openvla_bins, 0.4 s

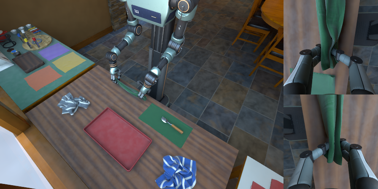R -219 -117 1255, 10 79 61, -61 53 -59, 1, tips 0 -8 144, 12 10 146, -12 10 145. L 0 16 1152, -27 56 78, 62 -52 59, 0, tips 0 8 142, 12 -8 144, -12 -9 144. Base. Camera 1724, 0 -62 -78

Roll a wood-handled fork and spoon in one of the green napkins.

125 124 118 120 123 132 0 128 128 128 128 129 128 128 128 128 125 126 118 121 123 132 0 128 127 128 128 129 128 128 128 128 128 128 128
